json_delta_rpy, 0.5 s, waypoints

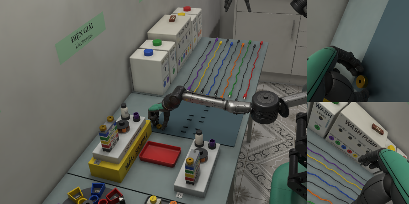R 518 -297 339, 0 0 -100, 100 0 0, 96, tips 15 -12 123, 21 106 124, 4 106 125, -13 107 122, -28 104 102. L 747 341 23, 12 19 -97, -85 52 0, 35, tips 15 -21 124, 24 -71 126, 6 -71 126, -10 -40 66, -21 -39 59. Base. Camera 292 1412 929, 34 -76 -56, -93 -35 -8

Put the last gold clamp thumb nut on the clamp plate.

{"right": {"position": {"x": -0.3, "y": 0.2, "z": 0.4}, "rotation": {"roll": -0.3, "pitch": -0.1, "yaw": 0.0}}, "left": {"position": {"x": -0.1, "y": 0.4, "z": -0.4}, "grip": 0.22, "thumb": {"thumb_x": -0.9, "thumb_y": -6.4, "thumb_z": 1.0}, "index": {"index_x": 0.0, "index_y": 8.9, "index_z": 0.1}, "middle": {"middle_x": 0.0, "middle_y": 7.5, "middle_z": 0.1}, "ring": {"ring_x": -0.1, "ring_y": 0.0, "ring_z": -0.2}, "little": {"little_x": -0.2, "little_y": 0.1, "little_z": -0.1}}, "base": {"forward": 0.3, "left": 0.7, "turn_left": 0.0}}
